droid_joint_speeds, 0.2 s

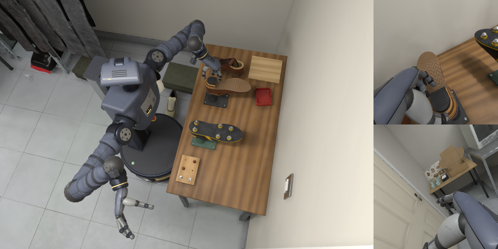R joints 36 103 17 115 -126 98 -47, 394 -560 1301, 94 -19 -30, -22 -97 -6, 96, tips 15 -12 123, 21 106 124, 4 106 125, -13 107 122, -28 104 102. L joints 67 69 -24 139 86 -101 73, 388 239 1030, 3 -26 -97, -99 -12 0, 42, tips 15 -8 124, 15 -86 125, 6 -43 74, -10 -40 66, -21 -39 60. Torso joints 566. Base. Camera 646 -564 2378, -20 35 -92, 93 36 -7

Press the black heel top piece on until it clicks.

[0.01, -0.01, 0.00, 0.00, 0.00, 0.01, -0.01, 0.00, 0.000, 0.000, 0.000, 0.000, 0.000, 0.000, 0.000, 0.000, 0.000, 0.000, 0.000, 0.000, 0.000, 0.000, 0.000, -0.17, 0.10, 0.02, 0.08, -0.07, 0.15, -0.01, 0.56, 0.000, 0.000, 0.000, 0.000, 0.000, 0.000, 0.000, 0.000, 0.000, 0.000, 0.000, 0.000, 0.000, 0.000, 0.000, 0.000, 0.000, 0.000, 0.00]
